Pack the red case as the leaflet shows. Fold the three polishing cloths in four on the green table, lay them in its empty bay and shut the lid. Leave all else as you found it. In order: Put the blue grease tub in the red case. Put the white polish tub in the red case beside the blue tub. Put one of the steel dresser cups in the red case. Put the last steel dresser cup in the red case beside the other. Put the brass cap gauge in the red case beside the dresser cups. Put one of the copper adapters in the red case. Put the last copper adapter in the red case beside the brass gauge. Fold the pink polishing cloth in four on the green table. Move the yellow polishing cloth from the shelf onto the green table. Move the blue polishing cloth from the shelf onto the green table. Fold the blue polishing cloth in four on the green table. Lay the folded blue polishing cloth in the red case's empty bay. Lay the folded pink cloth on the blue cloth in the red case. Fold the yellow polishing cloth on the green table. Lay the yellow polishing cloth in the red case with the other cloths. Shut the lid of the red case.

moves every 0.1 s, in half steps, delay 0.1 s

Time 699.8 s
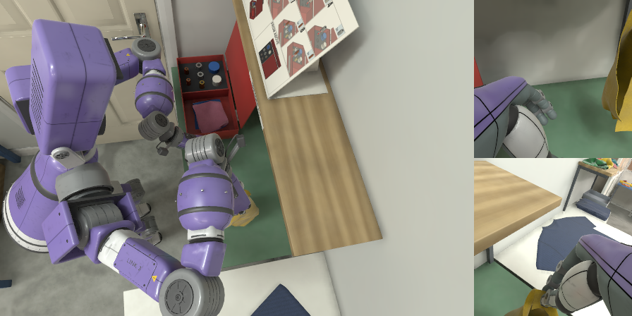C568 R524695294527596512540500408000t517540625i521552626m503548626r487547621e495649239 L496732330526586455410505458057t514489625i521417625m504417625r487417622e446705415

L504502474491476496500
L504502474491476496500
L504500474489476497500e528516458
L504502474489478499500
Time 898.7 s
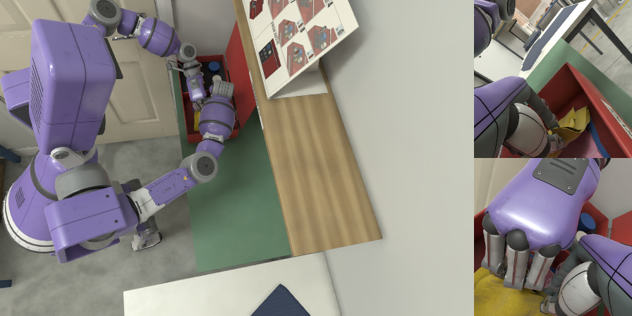C568 R506763409510598484483518597000t515533625i520549625m506548626r488547621e491709323 L490763407529594484483521596000t516461624i520446624m501450627r487453621e412686437

R497502521e484486525 L497504521
R497502519e483486523 L497502519
R497502513e488488518 L496504516
R498500509e492490510 L498500509
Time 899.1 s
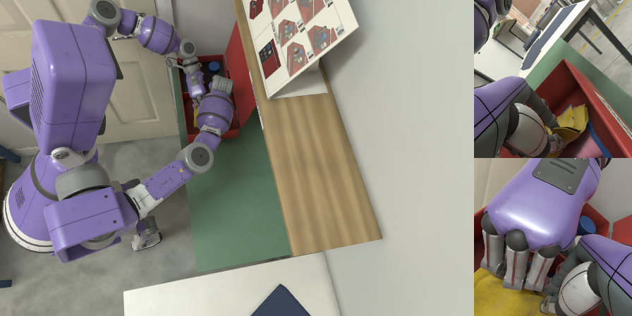C568 R505764414509598484483517597000t515533625i520549625m506548626r488547621e488705328 L489764411529594485483521596000t516461624i520446624m501450627r487453621e412686437

hold
L501500502
hold
hold
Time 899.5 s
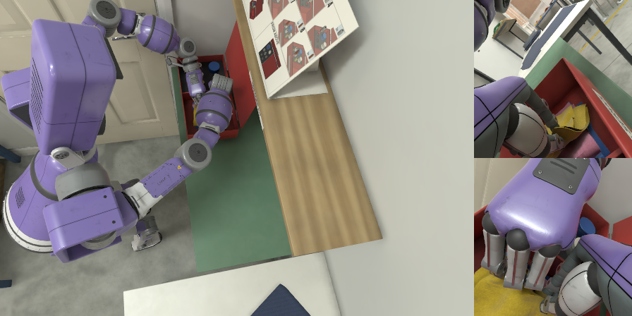C568 R505764414510598484483517597000t515533625i520549625m506548626r488547621e488705329 L489764412529594485483521596000t516461624i520446624m501450627r487453621e412687437

R500500500
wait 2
Rt503529488i499484493m499492495r500502501 Lt502475489i500510496m503509495r500498500
Rt501515495i500498498m498503498r499510501 Lt501490495i501500499m502499497r500491501
Rt500498498i501513500m498515499r500516501 Lt499507499i501490501m501487499r499484501
Rt500492500i501518500m498518500r500520501 Lt499514500i500487501m501484499r500482501
Rt499488500i500519498m499516500r501512499 Lt498518501i500488501m502485499r501489499
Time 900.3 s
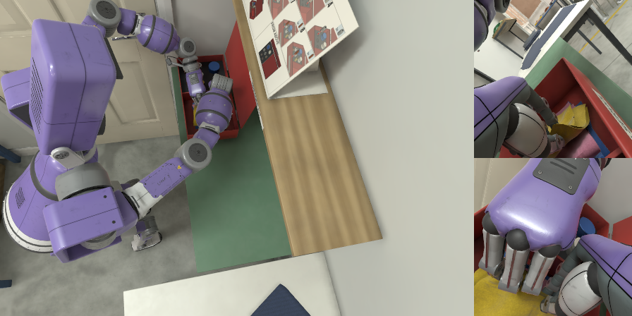C568 R505764414510598484483517597006t516535623i521555626m505558625r487560622e488705329 L489764412529594485483521596007t516462623i521439624m503442625r487441622e412687437

Rt499492501i500510500m500508500r500506499 Lt499510501i500495501m501493500r501494499
Rt500497500m500502500 Lt500503500
hold
Ri500499500 Lt500499500r500499500
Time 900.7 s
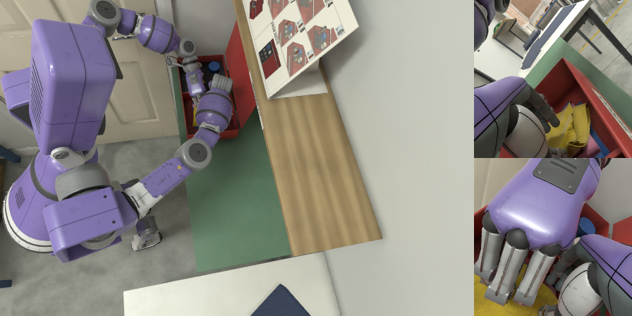C568 R505764414510598484483517597029t515525624i521569625m504568625r487569622e488705329 L489764412529594485482521596028t515475624i521432626m504431625r487431621e412686437

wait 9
R500496500 L500496500
R501490502 L500492500
R501484502502500499500e510484499 L498484501502500499500
R501478502e513480495 L499478502
